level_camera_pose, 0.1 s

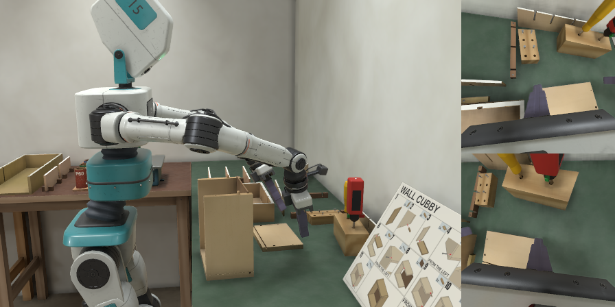R 214 512 1324, 18 94 30, 15 28 -95, 0. L 173 510 1565, 46 87 -18, 14 -28 -95, 0. Base. Camera 577, 0 20 98, 100 2 0
R554628581518594530515528405000 L543628641546587482514472405000 B500500500

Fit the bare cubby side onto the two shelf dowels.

R554629581518594530515528405000
